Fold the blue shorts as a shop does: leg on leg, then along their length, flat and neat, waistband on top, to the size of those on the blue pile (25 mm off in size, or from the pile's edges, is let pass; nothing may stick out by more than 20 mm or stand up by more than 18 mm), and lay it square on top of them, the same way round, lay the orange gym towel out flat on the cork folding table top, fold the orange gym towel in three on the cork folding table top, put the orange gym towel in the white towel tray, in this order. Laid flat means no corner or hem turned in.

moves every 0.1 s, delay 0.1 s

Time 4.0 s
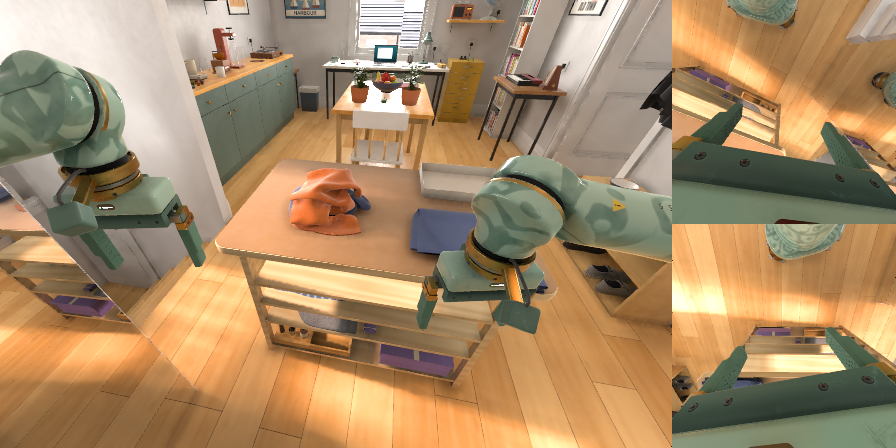C539 R548591306500600501400500494110e617544284 L435573315500600499400500494110e381531269 E497538

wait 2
L500500499 B502500499
B504500498
R500500500 B506500498
B507501497
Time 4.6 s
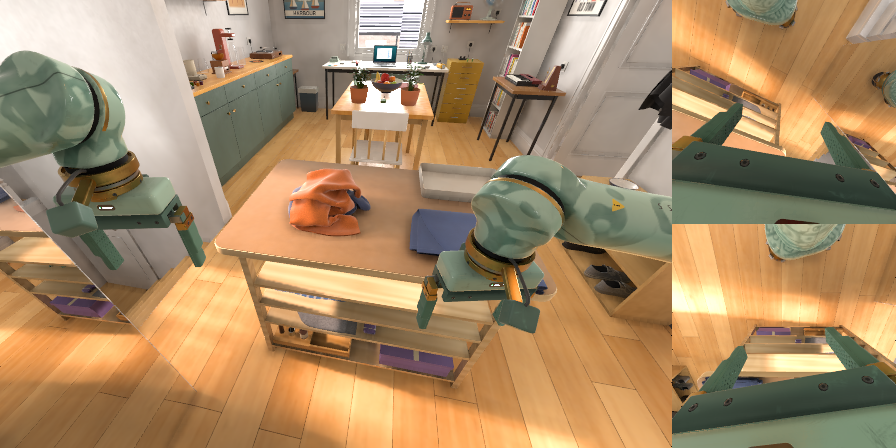C539 R548592306500600501400500494110e617544284 L435573315500600499400500494110e381532270 E497538

L500499500 B509501496
B511500495
B513500495
B514501494
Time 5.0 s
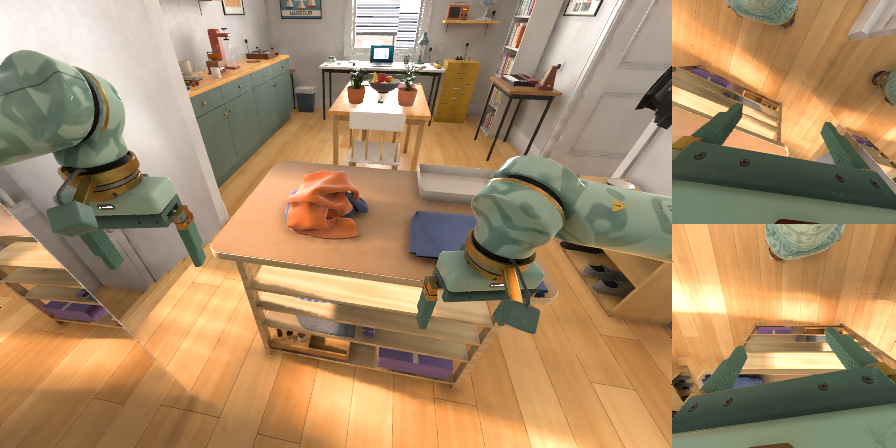C539 R548591306500600501400500494110e617544284 L435573315500600499400500494110e381531270 E497538

B516501493
B518501493
B519501492
B520501491
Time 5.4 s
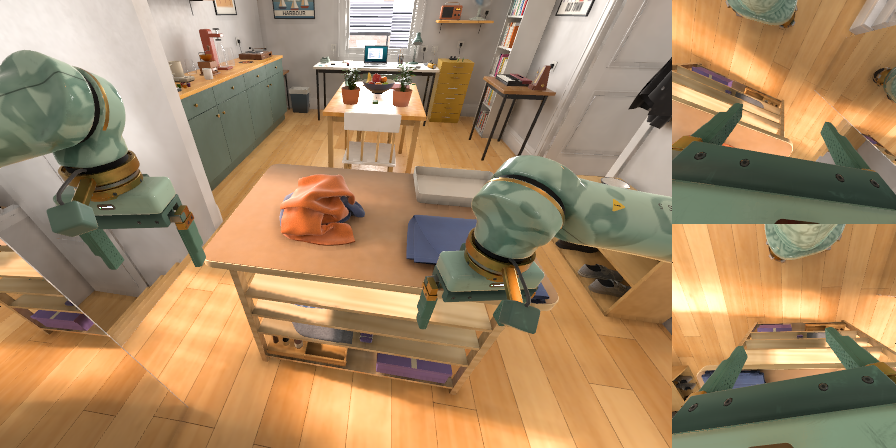C539 R548591306500600501400500494110e617544284 L435573315500600499400500494110e381531270 E497538

B521501491
B522501491
B523501490
B525501490
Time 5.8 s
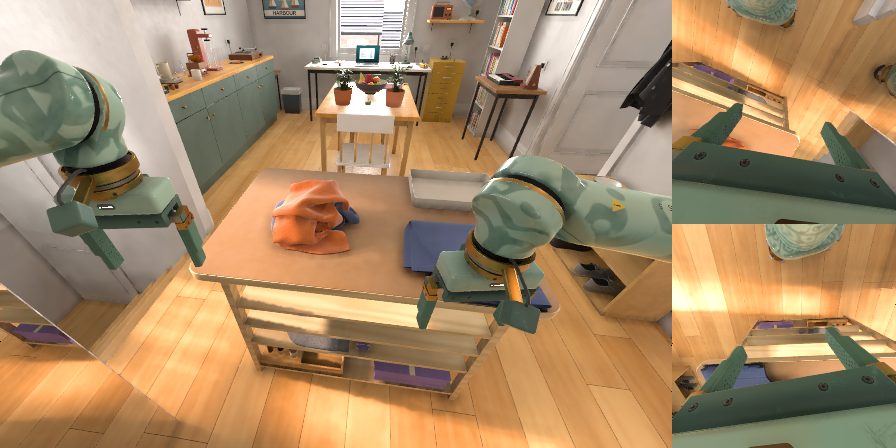C539 R548591306500600501400500494110e617544284 L435573315500600499400500494110e381531270 E497538

B525502490
B526502489
B526501489
B527501489
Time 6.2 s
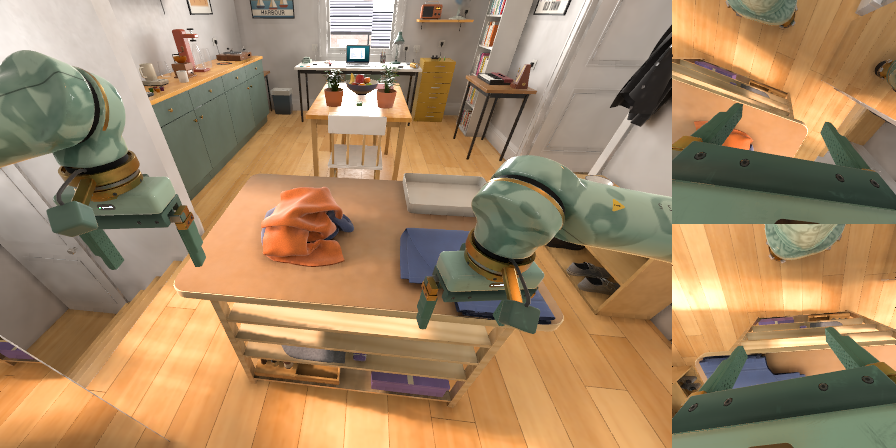C539 R548591306500600501400500494110e617544284 L435573315500600499400500494110e381531270 E497539

B527501489
B527501488
B527501488
B527502489
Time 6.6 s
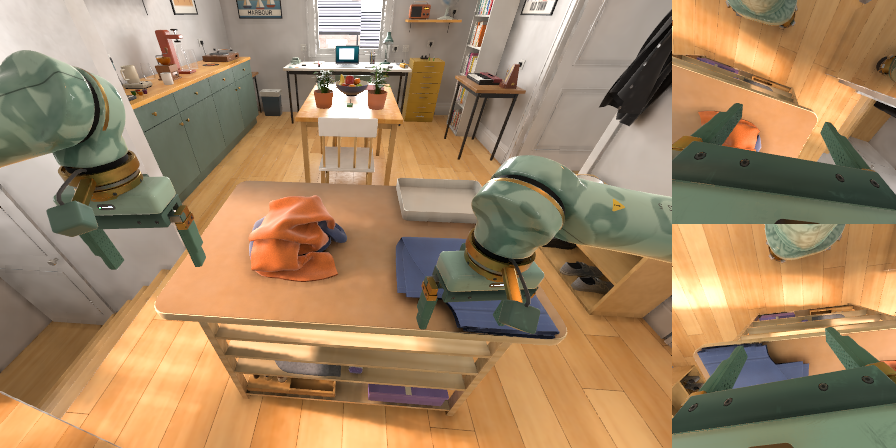C539 R548592306500600501400500494110e617544284 L435573315500600499400500494110e381531269 E497538

B527502489
B527501489
B526501489
B525501489
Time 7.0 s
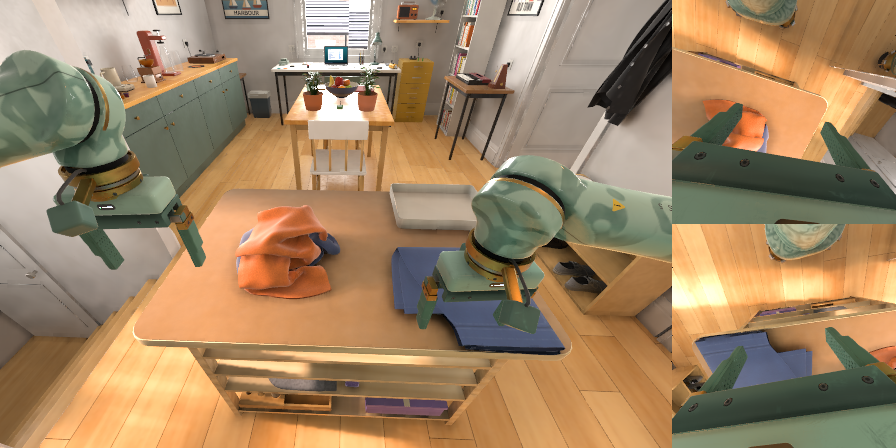C539 R548591306500600501400500494110e617544284 L435573315500600499400500494110e381531270 E497538

B524501490
B524501490
B523501490
B522501491
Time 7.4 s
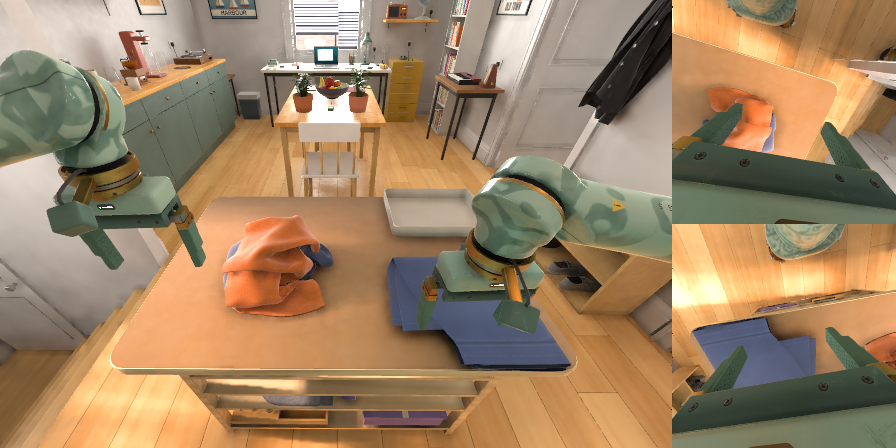C539 R548591306500600501400500494110e617544284 L435573315500600499400500494110e381531270 E497538

B520501492
B519501492
B518501492
B516501493
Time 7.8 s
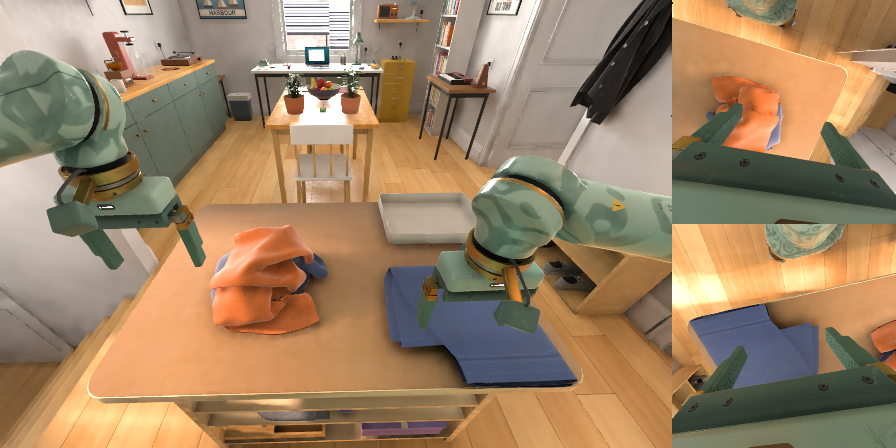C539 R548591306500600501400500494110e617544284 L435573315500600499400500494110e381531270 E497538

B514501494
B513501495
B512501495
B510501496
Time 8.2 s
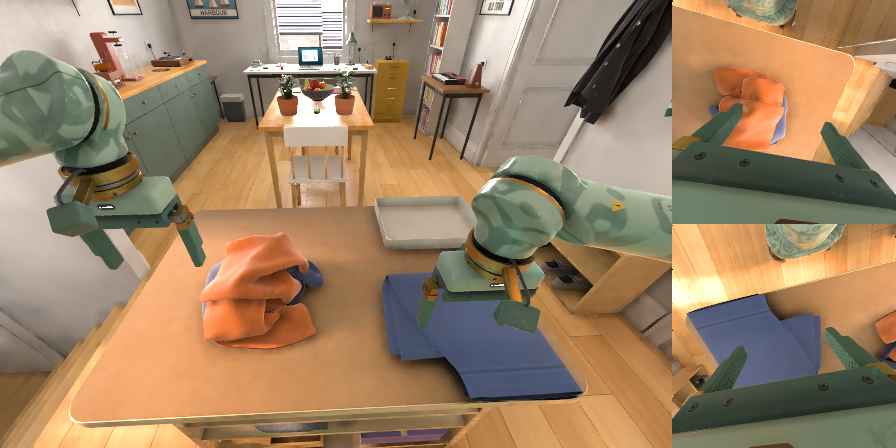C539 R548592306500600501400500494110e617544284 L435573315500600499400500494110e381531270 E497538

B508500497
B506500497
B504500498
hold
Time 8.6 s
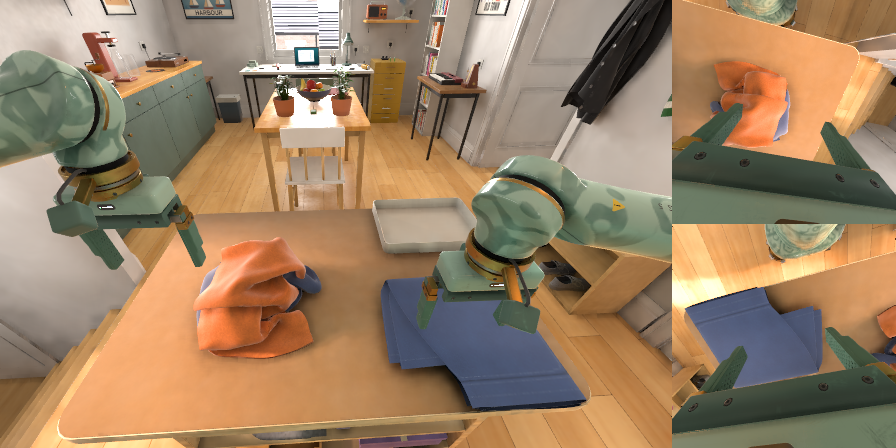C539 R548592306500600501400500494110e617544284 L435573315500600499400500494110e381531269 E497538

hold
hold
R491500502500500500497
R479500506
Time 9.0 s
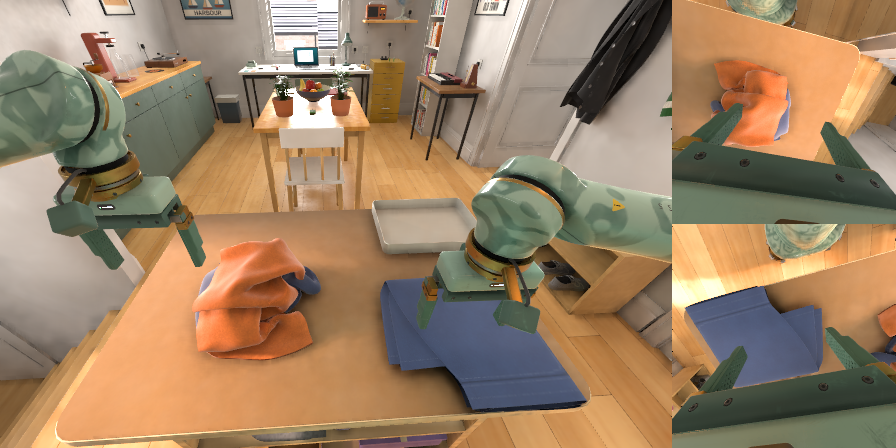C539 R548591306500600501400500494110e617544284 L435573315500600499400500494110e381531270 E497538

R466501509500500500493
R457503512500500500485
R453505513
R453507513501500500492
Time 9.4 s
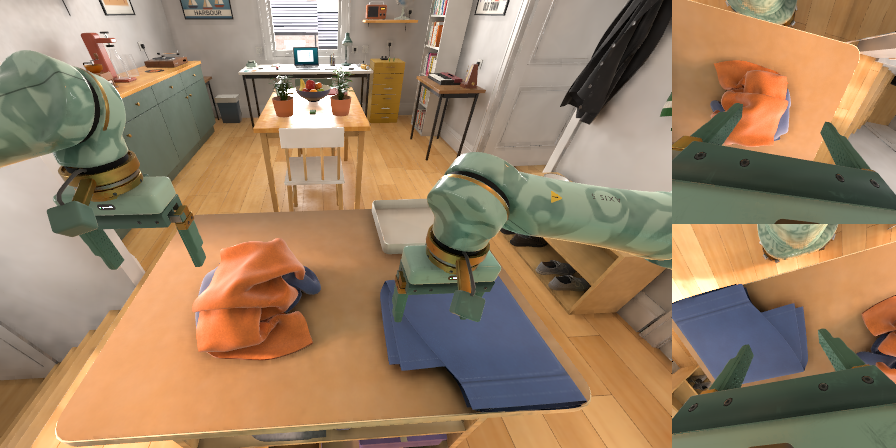C539 R534592309500600500400500494092e605545294 L435573315500600499400500494110e381531270 E497538

R454509512
R455510511501500501492e458510516
R458512509e460512512
R461514509500500500492e462510509
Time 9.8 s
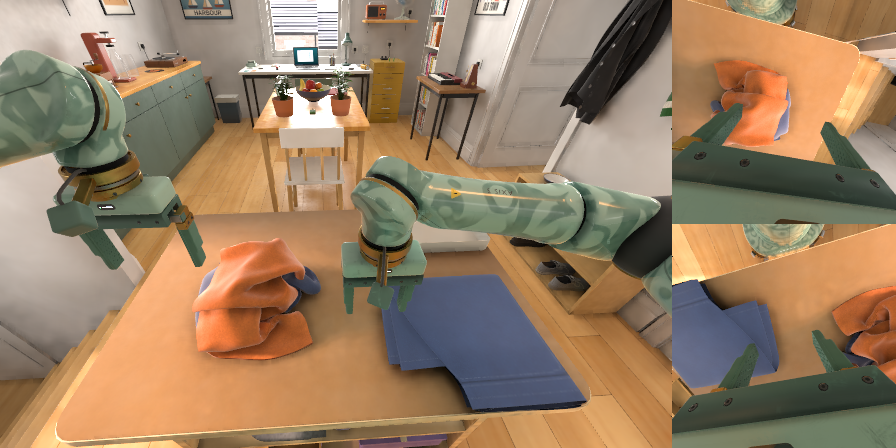C539 R514596314500600500400500494076e585547303 L435573315500600499400500494110e381531269 E497538

R463515508e463509506
R465516506501500501493
R468517505501500501500
R470519504500500501497
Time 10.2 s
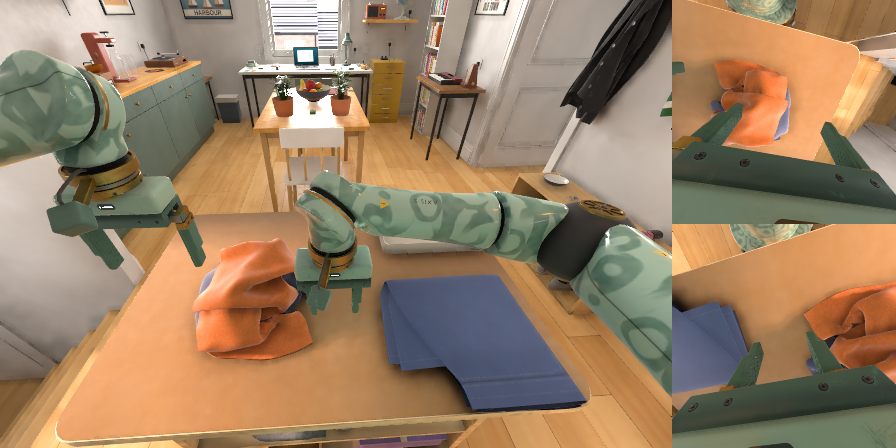C539 R497603318500600500400500494061e569551305 L435573315500600499400500494110e381531269 E497538

R473524504
R475529503
R479533502
R483533501501500500497e481523493
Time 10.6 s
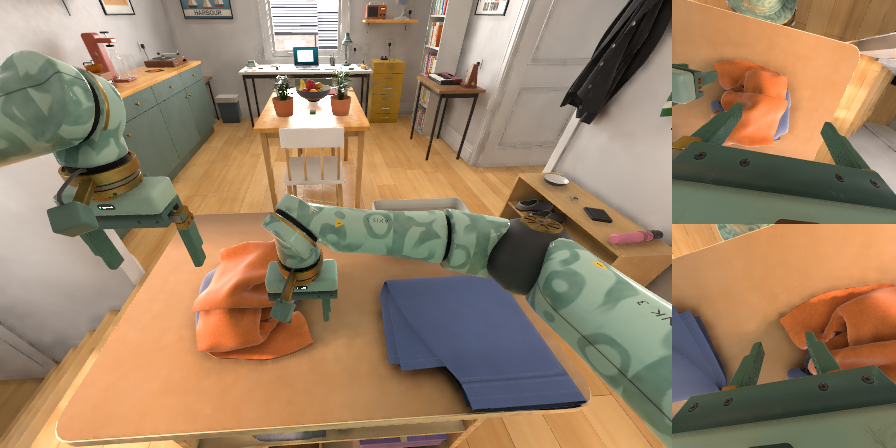C539 R485613319500600499400500495058e556557305 L435573315500600499400500494110e381531269 E497538

R489526500
R494517500
R497508500
hold
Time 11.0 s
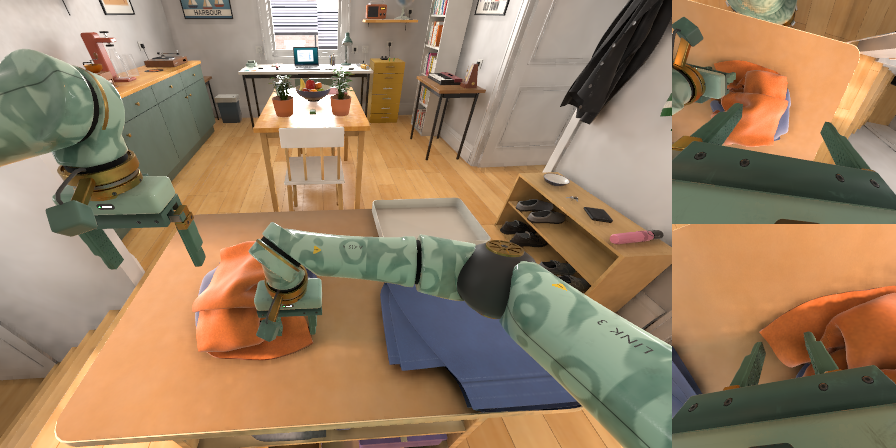C539 R480625319501600500400501495055e550564302 L435573315500600499400500494110e381531269 E497539

hold
hold
R500501499
R500503498
R499504498
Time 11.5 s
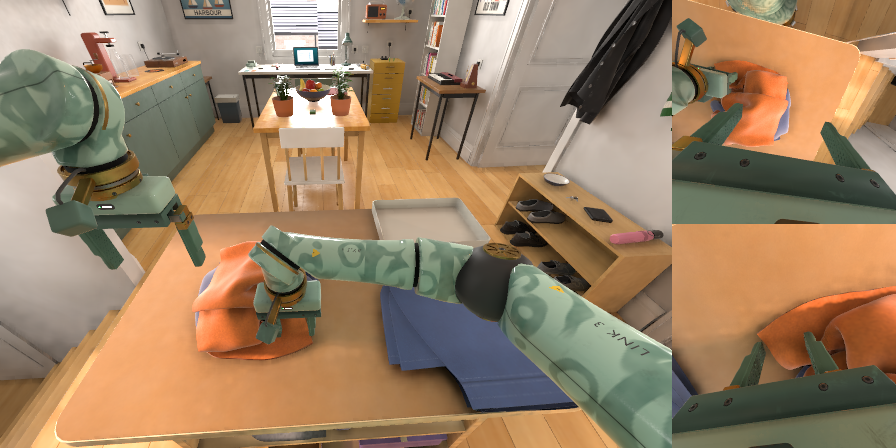C539 R479626319500600500400500495055e550565302 L435573315500600499400500494110e381531269 E497538

R499504498
R499504498
R499504498
hold
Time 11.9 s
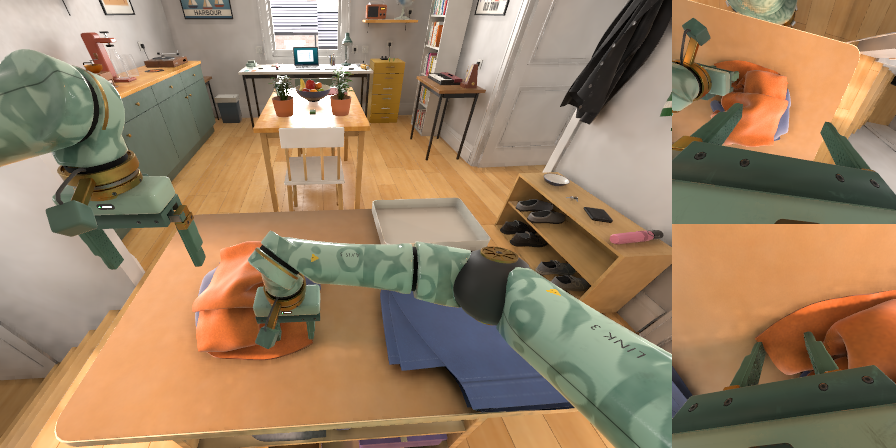C539 R479628319500600500400500495055e549566301 L435573315500600499400500494110e381531269 E497538

hold
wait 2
R500501500
hold
R500501499
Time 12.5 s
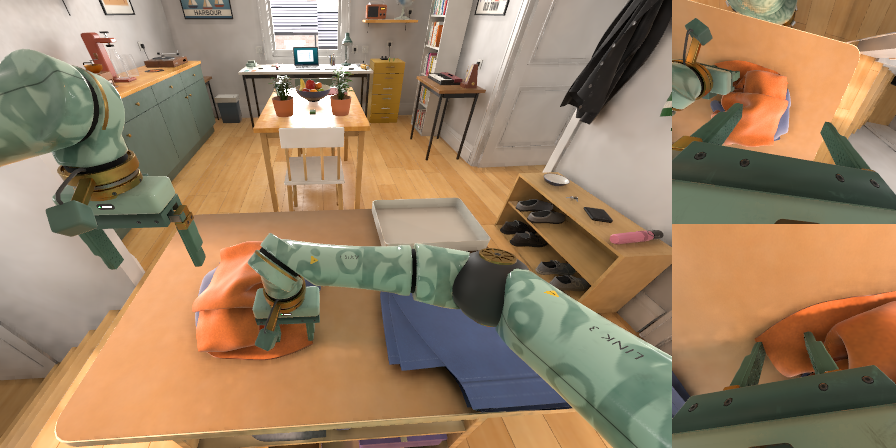C539 R479628318500600500400500495055e549566301 L435573315500600499400500494110e381531269 E497538

R500502499
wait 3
R501502499
R501503499
hold
